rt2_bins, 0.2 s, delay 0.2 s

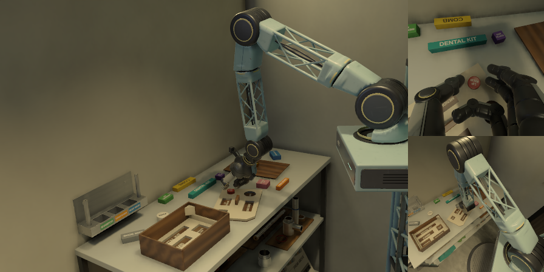R 568 -381 59, 45 -45 -77, -68 -73 3, 44, tips 0 -37 176, 30 32 179, 0 31 178, -30 -25 119. Camera 395 1313 838, 16 -94 -31, -99 -14 -6

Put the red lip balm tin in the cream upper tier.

0 129 128 131 128 129 100 181 128 128 128 128 128 128 128 128 128 128 128 128
